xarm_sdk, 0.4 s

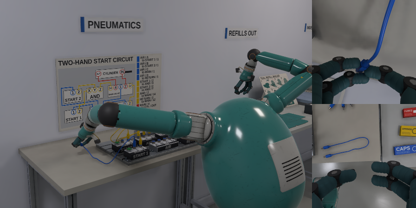R 346 -418 1103, 29 0 -96, 0 -100 0, 22, tips 0 -20 130, 12 19 131, -12 18 130. L 643 441 896, 64 4 -77, -26 95 -17, 0, tips 0 9 129, 12 -13 131, -12 1 128. Base. Camera -800 1150 1489, 75 -62 -24, -63 -77 2
right.set_servo_cartesian([345.6, -417.9, 1102.8, -179.8, -17.0, 0.1])
right.set_gripper_position(145)
right.move_thumb(0.0, -20.0, 129.8)
right.move_index(11.5, 18.8, 130.6)
right.move_middle(-11.5, 18.5, 130.5)
left.set_servo_cartesian([643.4, 440.7, 896.2, -167.6, 38.0, -156.7])
left.set_gripper_position(0)
left.move_thumb(0.0, 9.1, 129.1)
left.move_index(11.5, -13.3, 131.1)
left.move_middle(-11.5, 0.9, 127.6)
base.move(0.0, 0.0, 0.0)

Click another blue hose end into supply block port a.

right.set_servo_cartesian([345.6, -417.8, 1102.6, -179.8, -17.0, 0.1])
right.move_thumb(0.0, -19.9, 129.8)
right.move_index(11.5, 18.8, 130.7)
right.move_middle(-11.5, 18.2, 130.3)
left.set_servo_cartesian([609.6, 422.3, 977.9, -190.3, 37.0, -181.2])
left.move_thumb(0.0, 0.2, 123.8)
left.move_index(11.5, 1.4, 123.7)
left.move_middle(-11.5, 2.9, 125.7)
base.move(0.1, 0.1, 0.0)
